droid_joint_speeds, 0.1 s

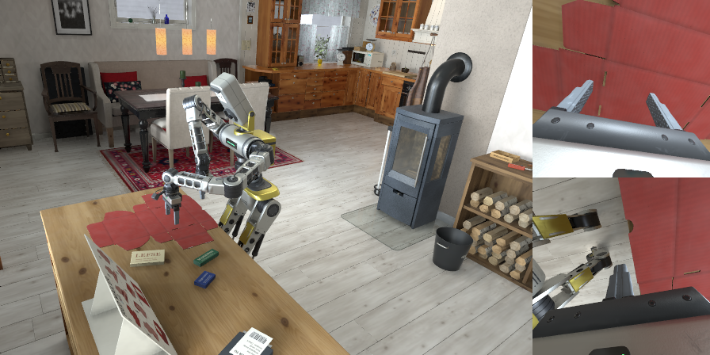R joints 134 -14 -137 118 -52 28 -2, 283 10 871, 0 0 -100, 100 1 0, 0. L joints 77 32 -80 84 -102 92 51, 504 155 880, 0 0 -100, 1 -100 0, 94. Torso joints 387. Base. Camera 1054 1671 1795, -53 -75 -40, -83 55 6

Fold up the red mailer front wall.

[-0.14, 0.10, 0.03, -0.11, -0.15, 0.15, 0.04, 1.00, -0.10, -0.01, -0.05, -0.03, -0.08, -0.12, -0.01, 0.00, -0.020, 0.000, 0.000, 0.00]
